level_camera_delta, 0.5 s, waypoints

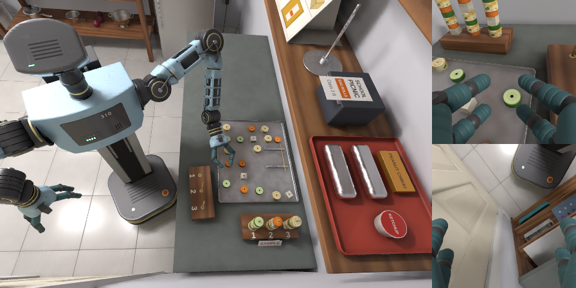R -444 754 164, 0 100 0, 59 0 81, 112, tips 19 -66 131, 19 66 131, -19 66 131, -19 -66 131. L 119 913 410, 33 44 -84, -94 13 -30, 27, tips 19 22 131, 19 -22 131, -19 -22 131, -19 22 131. Base. Camera 1027, 7 87 48, 100 -8 0

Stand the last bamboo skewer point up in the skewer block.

R500500500500500500500i500500500m500500500r500500500 L656497558573503506499t500500500i500500500m500500500r500500500 B500500500
